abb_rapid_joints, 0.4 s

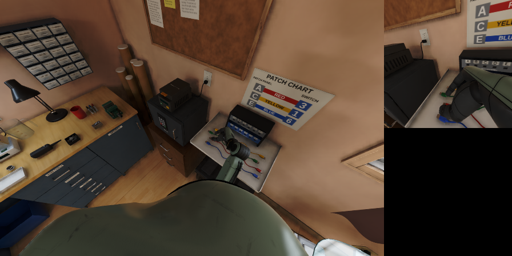R joints 9 1 116 33 -75 19, 592 84 130, 11 66 -75, 99 -17 0, 16, tips 20 32 149, 20 80 150, 8 53 90, -14 48 80. Torso joints 785. Head 24 52. Camera 100 31 828, 56 25 -79, 41 -91 0
MoveAbsJ [9.5,1.3,116.4,33.2,-75.1,18.9], vmax, fine, tool0;
g_MoveTo 15.5;
Set_thumb [19.6,31.6,149.2];
Set_index [20.2,79.9,150.2];
Set_middle [8.0,52.6,89.9];
Set_ring [-13.5,48.2,79.7];
Set_torso [785.1];
Set_head [24.0,52.5];

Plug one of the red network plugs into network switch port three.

MoveAbsJ [9.8,1.3,116.4,33.5,-75.2,18.7], vmax, fine, tool0;
g_MoveTo 15.9;
Set_thumb [19.8,31.4,149.2];
Set_index [20.3,80.6,150.4];
Set_middle [8.0,52.5,90.2];
Set_ring [-13.6,48.3,80.3];
